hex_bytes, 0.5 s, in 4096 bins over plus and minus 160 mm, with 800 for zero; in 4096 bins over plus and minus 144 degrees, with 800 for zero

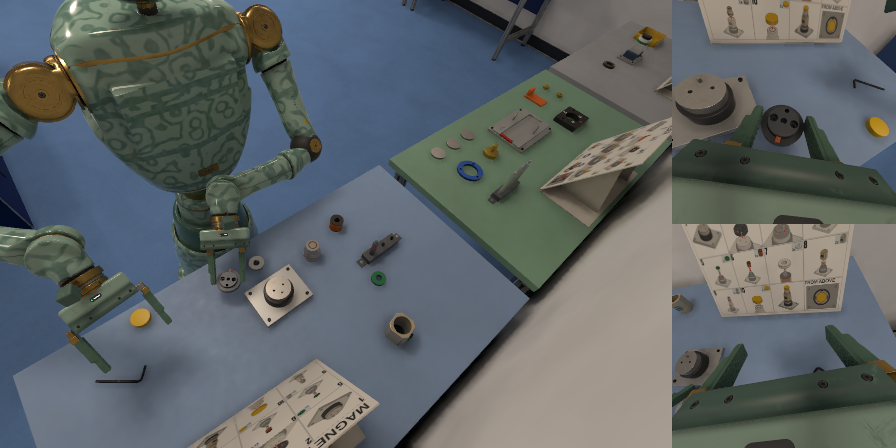R -301 686 181, 61 57 -56, -67 0 -74, 110. L -181 792 365, 12 55 -83, -99 1 -14, 57. Base. Camera 855, 9 82 56, 99 -10 0

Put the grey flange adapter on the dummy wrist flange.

8008008008008008000008E15DF7AB97B7FC70B923800800800
